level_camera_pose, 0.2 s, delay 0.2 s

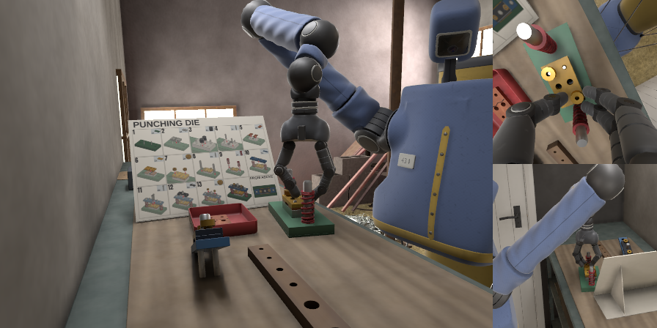R 132 187 779, 0 100 0, 95 0 -32, 23, tips 0 -23 176, 15 23 178, -15 22 177. Camera 281, 0 15 99, 100 3 0
R533547445500600500595500468023t500500500i500500500m500500500

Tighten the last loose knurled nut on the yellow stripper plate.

R533547444500600500589500546021t500503500i500495500m500497500
